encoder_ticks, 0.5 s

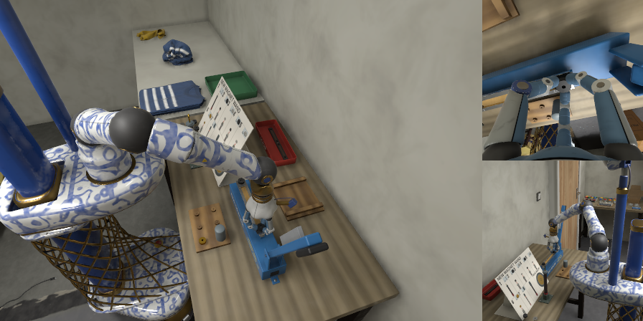R joints 65 60 46 88 -51 54 136, 489 -307 864, 1 -1 -100, -74 -67 0, 17, tips 0 -15 145, 17 5 145, -13 12 145. Torso joints 582. Base. Camera 294 -781 1642, 20 70 -69, 95 -30 -2
2788,2736,2573,3048,1465,2661,3591,17,0,-15,145,17,5,145,-13,12,145,582,0,0,2048

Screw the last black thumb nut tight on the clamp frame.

2786,2728,2568,3051,1475,2660,3650,38,1,20,119,-31,-4,105,21,-24,101,582,0,0,2048
